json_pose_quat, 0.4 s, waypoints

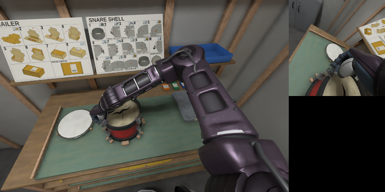R 476 43 225, -1 1 -100, 63 77 0, 4, tips 13 31 104, 20 49 105, 5 47 106, -8 34 49, -18 34 44. Base. Head -22 46. Camera 126 -32 703, 64 -26 -72, -37 -93 0
{"arm": {"position": [0.476, 0.043, 0.225], "rotation": [0.006, -0.336, -0.942, -0.001], "gripper": 0.004, "thumb": [0.013, 0.031, 0.104], "index": [0.020, 0.049, 0.105], "middle": [0.005, 0.047, 0.106], "ring": [-0.008, 0.034, 0.049], "little": [-0.018, 0.034, 0.044]}, "base": [0.000, 0.000, 0.000], "head": [-0.384, 0.801]}

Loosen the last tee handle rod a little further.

{"arm": {"position": [0.476, 0.045, 0.229], "rotation": [-0.008, -0.223, -0.975, 0.010], "gripper": 0.000, "thumb": [0.013, 0.040, 0.102], "index": [0.019, 0.044, 0.103], "middle": [0.005, 0.043, 0.103], "ring": [-0.008, 0.035, 0.048], "little": [-0.018, 0.035, 0.043]}, "base": [0.000, 0.000, 0.001], "head": [-0.382, 0.800]}
